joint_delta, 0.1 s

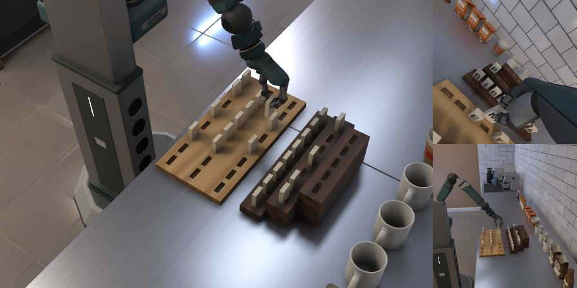R joints 98 27 113 3 -9, -12 -554 998, -10 0 -100, -2 -100 0, 7, tips 15 35 124, 24 57 126, 6 58 125. Torso joints 685. Base. Camera -960 -1090 2099, 52 39 -76, 58 -81 -2

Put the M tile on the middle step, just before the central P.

R498562387548507493t502516495i498491496m500493496 B500500500
